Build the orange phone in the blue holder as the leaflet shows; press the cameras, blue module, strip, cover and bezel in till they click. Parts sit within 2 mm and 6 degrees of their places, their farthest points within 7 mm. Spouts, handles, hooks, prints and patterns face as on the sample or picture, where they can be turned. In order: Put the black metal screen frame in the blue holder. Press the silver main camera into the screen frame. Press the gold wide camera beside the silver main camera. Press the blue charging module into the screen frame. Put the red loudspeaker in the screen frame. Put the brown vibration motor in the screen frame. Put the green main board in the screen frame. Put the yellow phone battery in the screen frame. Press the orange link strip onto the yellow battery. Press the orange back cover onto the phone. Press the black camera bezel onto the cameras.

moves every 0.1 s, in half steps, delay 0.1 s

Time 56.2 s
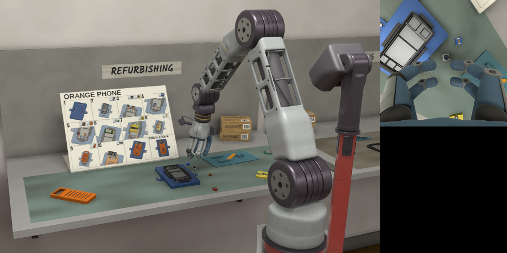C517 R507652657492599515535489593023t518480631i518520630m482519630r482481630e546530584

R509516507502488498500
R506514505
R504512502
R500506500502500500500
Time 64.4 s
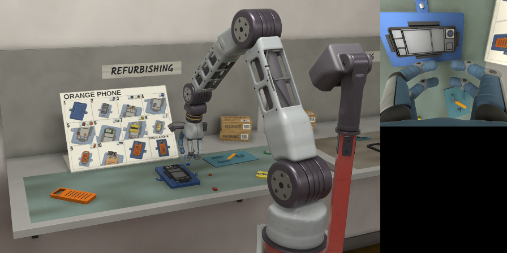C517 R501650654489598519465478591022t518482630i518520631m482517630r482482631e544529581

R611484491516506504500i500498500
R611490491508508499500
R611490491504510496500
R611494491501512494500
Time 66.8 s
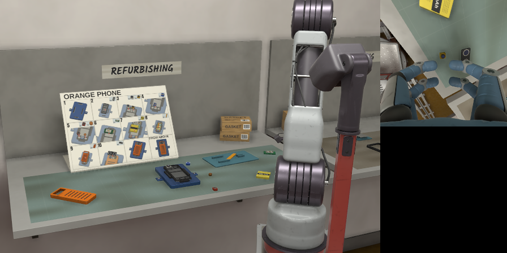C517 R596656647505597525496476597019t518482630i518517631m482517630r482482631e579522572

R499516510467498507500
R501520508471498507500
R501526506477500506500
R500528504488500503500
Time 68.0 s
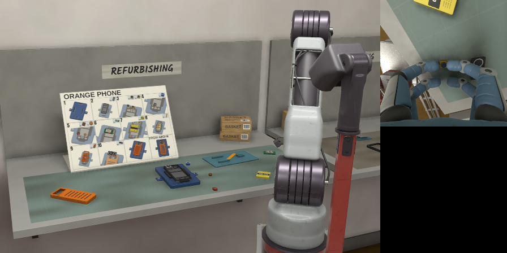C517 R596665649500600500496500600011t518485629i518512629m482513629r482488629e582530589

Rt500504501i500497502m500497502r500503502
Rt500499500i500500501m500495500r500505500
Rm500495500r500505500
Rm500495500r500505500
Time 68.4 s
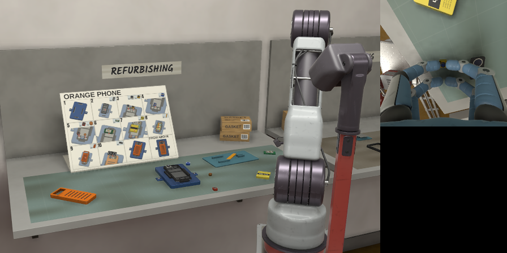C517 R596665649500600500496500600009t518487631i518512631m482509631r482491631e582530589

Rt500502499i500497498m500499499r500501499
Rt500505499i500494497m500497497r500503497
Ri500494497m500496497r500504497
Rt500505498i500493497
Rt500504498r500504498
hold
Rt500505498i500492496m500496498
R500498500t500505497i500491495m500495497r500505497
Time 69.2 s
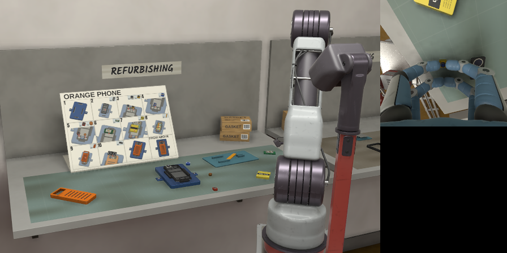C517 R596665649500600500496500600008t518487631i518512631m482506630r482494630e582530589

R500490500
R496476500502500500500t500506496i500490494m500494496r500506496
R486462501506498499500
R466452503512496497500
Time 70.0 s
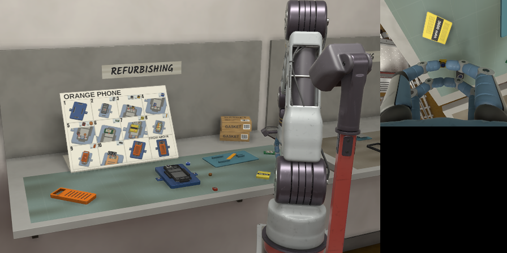C517 R581652650502598517490483598008t518487631i518512631m482506629r482494629e575523576

R383478508520484504500
R383482508516484506500
R383488508507484507500
R382492510503484506500
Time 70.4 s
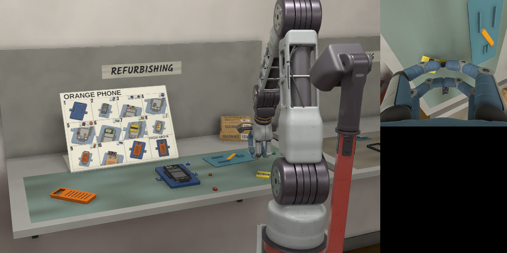C517 R557648652497595530480470593008t518487631i518512631m482506629r482494629e568520567

R380496512501486506500
R380500510499486506500
R380504510497486506500
R382508512496488504500
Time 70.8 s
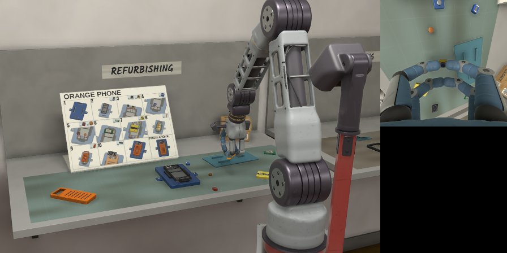C517 R533647654491595530471469591008t518487631i518512631m482506629r482494629e561522570

R382510512490490501500
R382516512482490498500
R382522512475492493500
R392530511471494489500
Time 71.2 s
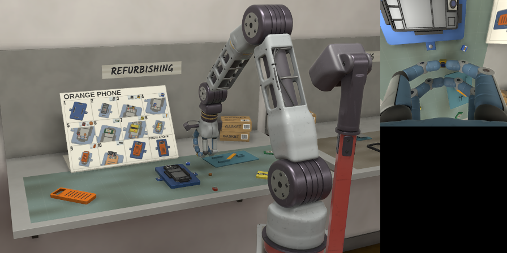C517 R508649656490597520464478591008t518487631i518512631m482506629r482494629e550526578

R408534511471496485500
R435538510477496488500
R459538506485498492500
R482528502
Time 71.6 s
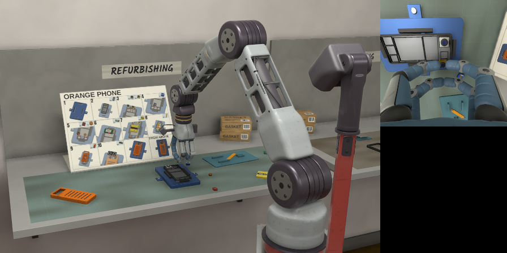C517 R492657658499600502461498592008t518487631i518512631m482506629r482494629e536538591

R494514501498500500500
R500502500
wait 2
R500502500
R502504500
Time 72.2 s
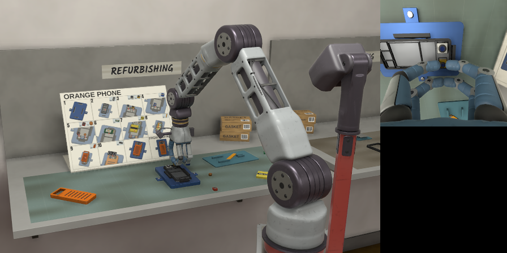C517 R490659658500600500461500592008t518487631i518512631m482506629r482494629e533541594

R502508500
Ri500490495
R500506500
R500506500
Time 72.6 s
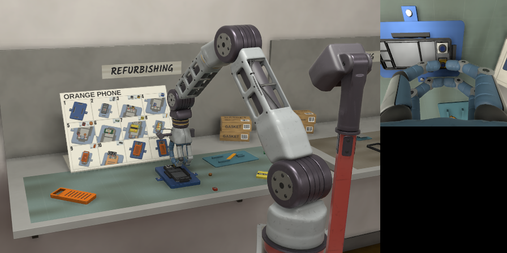C517 R490660658500600500461500592008t518487631i518512631m482506629r482494629e533541595

R500508500
R500506500
R500510500
R500510500
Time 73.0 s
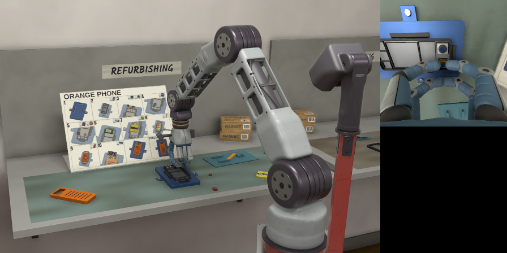C517 R490661658500600500461500592008t518487630i518512631m482506629r482494629e532542595

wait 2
R500504500t500504498i500495498m500497498r500503498
R500498500t500501500i500499500m500499500r500501500
R500496500t500499500i500501500m500501500r500499500
R500494500
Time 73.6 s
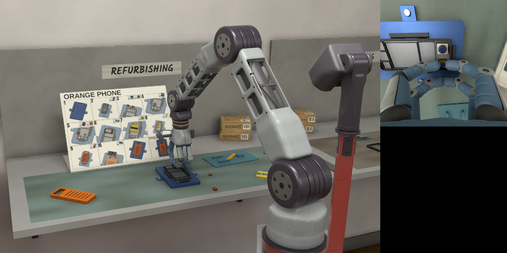C517 R490661658500600500461500592008t518487630i518511631m482506629r482494629e532542595

R500492500t500498500i500502500m500501500r500499500
R500486500t500499500m500504500r500496500
R502476502504494502500t500496500i500504500m500508501r500492501
R505468509508486505500t500495500i500506500m500510501r500490501
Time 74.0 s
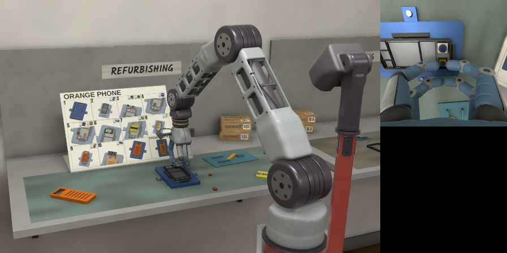C517 R490660658500600500461500592012t518485630i518513631m482508630r482492630e533541594

R509466515514474505500
R510474521516462506500t500499500
R514478525514450503500
R517484532510442499500
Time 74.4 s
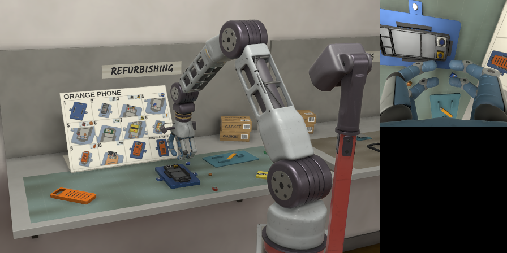C517 R492653661496600508445491583022t518481630i518518631m482518631r482482631e537537591

R517488536509438495500
R517494536507436493500
R517502536505438490500
R517506534505440492500
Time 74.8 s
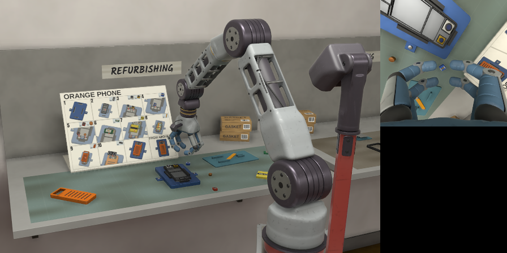C517 R495651668493599511415489552021t518481630i518519631m482518631r482482631e539537592

R513510529505448494500
R512510525507456495500
R508518519506468497500
R505520511506478499500
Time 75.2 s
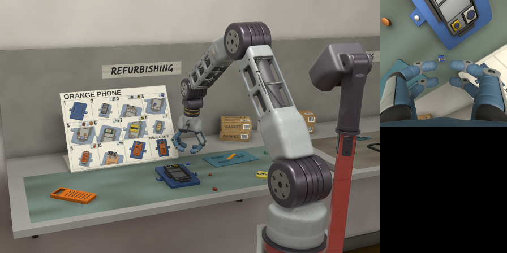C517 R498652674494599512402492517021t518481630i518519631m482518631r482482631e539539596

R504514504
hold
R500500500500500500500
hold
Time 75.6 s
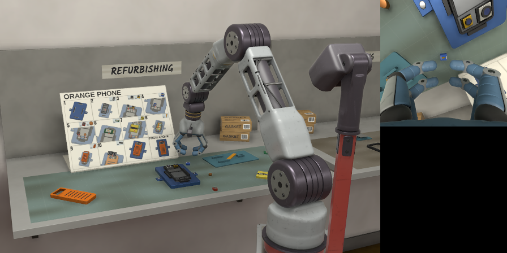C517 R499655676493599514401492507021t518481630i518519631m482518631r482482631e539540597

R500502502498500498500
R497512506490500495500
R495522510483500492500
R495532510481500490500
R497536508483500490500
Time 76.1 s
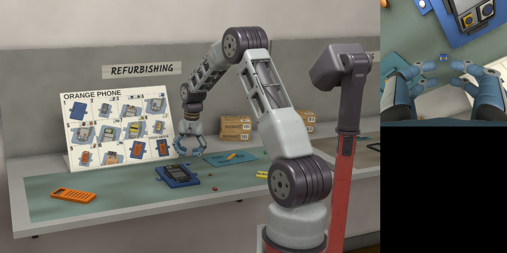C517 R498657677496600508400495507021t518481630i518519631m482518631r482482631e538544601

R500534504
R500528502t500502501i500498500m500498500r500502500
R500520500t500502500i500497499m500498499r500502499
R500514500t500504498i500494497m500495497r500505497
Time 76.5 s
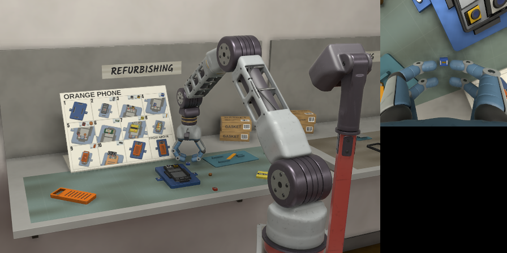C517 R498664677500600500400500507021t518482631i518518631m482518631r482482631e535550607

Rt500500499i500499500m500499500r500501500
Rt500501499i500498499m500498499r500503499
Rt500499501i500500501m500501501r500500501
Rt500504501i500496501m500497501r500503501
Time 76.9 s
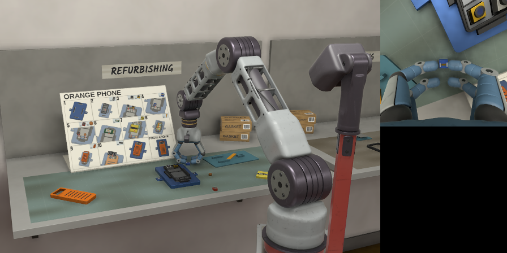C517 R498666677500600500400500507015t518484629i518515630m482515629r482486629e534551607

Rm500497501r500504501
Rt500505501i500495501m500496501
Rt500499500i500500499m500495500r500505500
Ri500500499m500495500r500505500
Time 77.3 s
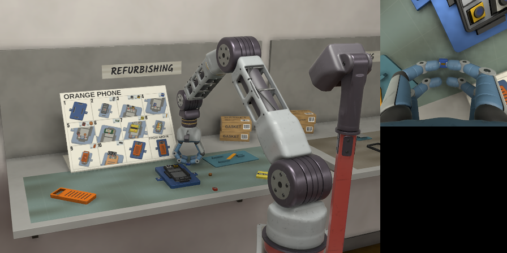C517 R498665677500600500400500507011t518486631i518513632m482512631r482489630e534551607

Rm500495500r500505500
Rm500495500r500504500
Rt500502500i500497499m500499499r500501499
Rt500504498i500494497m500496496r500504496
Rt500504498
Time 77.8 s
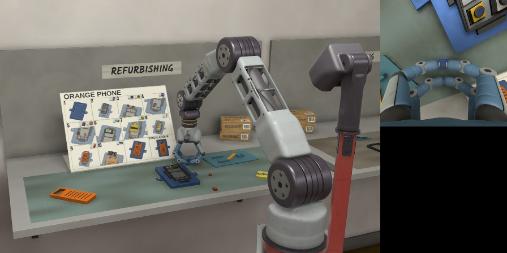C517 R498666677500600500400500507012t518485630i518513631m482507631r482493631e534551607

Rt500505498i500494497r500505497
Ri500494497m500496498
Ri500493497m500495498r500505498
Ri500492496m500494497r500506497
Rt500506498i500491496m500493497r500507497
R498494500
R498484500
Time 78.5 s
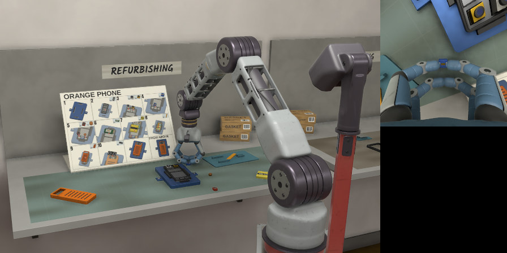C517 R498665677500600500400500507010t518487630i518513630m482506629r482495629e534551607

R499468494506498503500
R500456484511496507500
R497450468521492512500
R495456451529488515500
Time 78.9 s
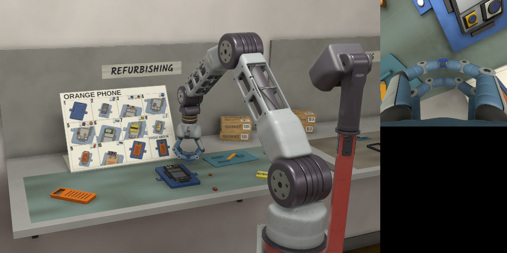C517 R498660676498600504400498506010t518487631i518513631m482506630r482495630e536546603

R491462429531482513500
R489470412525476511500
R486480398514470503500
R487492392502468496500
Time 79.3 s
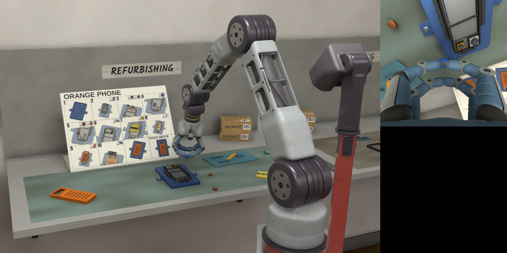C517 R496652663487597522401489492010t518487631i518513631m482506630r482495630e542532586

R484504400491468489500
R485514412481472484500
R487524432476478479500
R489530447474482479500
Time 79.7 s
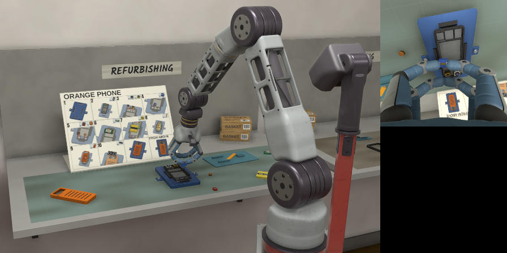C517 R493651645487597518404493473010t518487631i518513631m482506630r482495630e542527576

R493534467478488484500
R496534481485492488500
R499522492
Rt500506496m500493496r500507496
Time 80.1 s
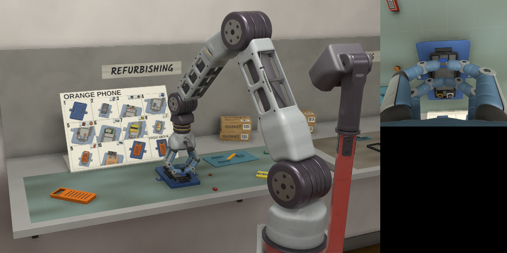C517 R492658634500600501407500462010t518487631i518513631m482506630r482495630e536531580

hold
hold
R498502502
R498502504500502500500
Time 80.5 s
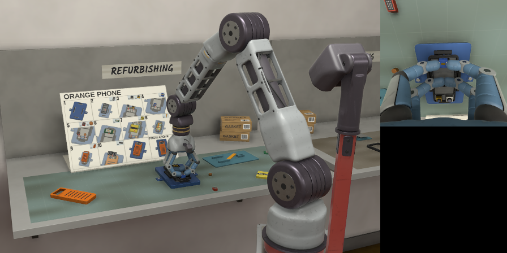C517 R492659634500600500408500462010t518487631i518513631m482506630r482495630e535532580

R498502504
R500502502
R500506500
R500506500
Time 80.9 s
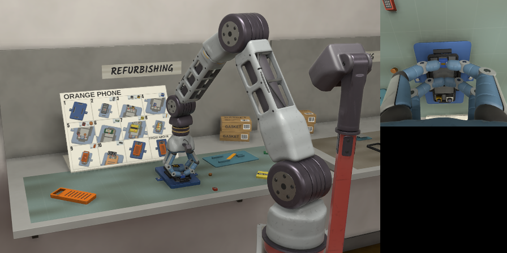C517 R491660634500600500407500463010t518487631i518513631m482506630r482495630e535532581

R500506500
R500506500
R500506500
R500506502
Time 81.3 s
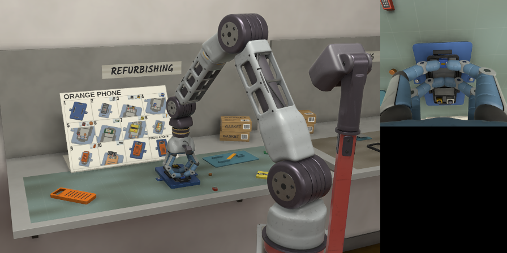C517 R491661634500600500407500463010t518487631i518513631m482506630r482495630e535533581

R500508502
R500510502
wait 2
R498504500t500504498i500493498m500495497r500505497
R498498500t500501499i500497499m500498499r500502499
Rt500499500i500501500m500501500r500499500
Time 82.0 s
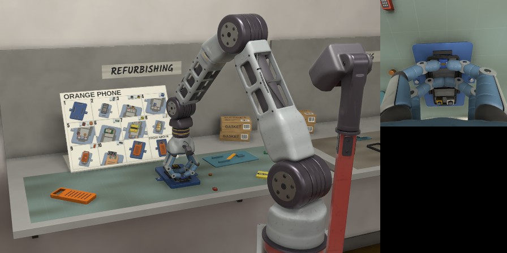C517 R491661634500600500407500463010t518487630i518513630m482506630r482495630e534533582

R500496502
R500490502t500499500i500502500m500501500r500499500
R502484500500502500500i500501500m500501500r500499500
R507474495504508504500t500497500i500504500m500507500r500492500
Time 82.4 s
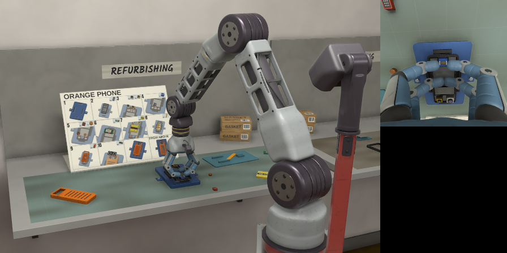C517 R491660634500600500407500463013t518486630i518514630m482508630r482493630e535532581

R515466491509518509500t500494500i500507500m500510500r500489500
R528466485515530516500t500496500i500505500
R538472480518544520500t500499500i500502500
R549476473514556520500i500499500
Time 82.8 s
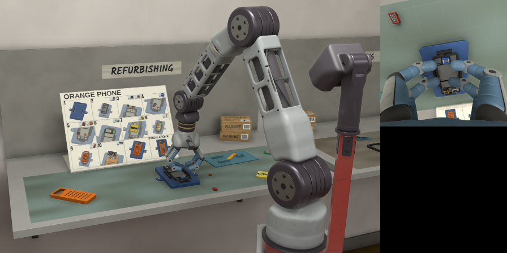C517 R495654632493599508403495478023t518481630i518520630m482517630r482483630e541527575

R555482471506564519500
R557488470498570516500
R557492470495572512500
R557496470491572509500
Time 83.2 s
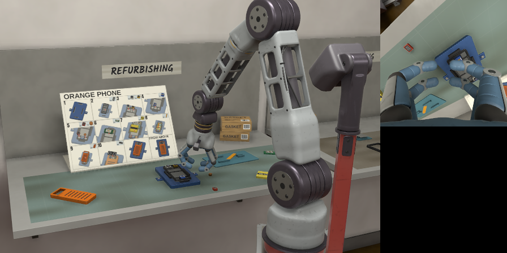C517 R506650626487598517404483523021t518482630i518519630m482518630r482482630e552521564

R557500472489570509500
R555504471489570507500
R553508473487568505500
R549514477489562505500
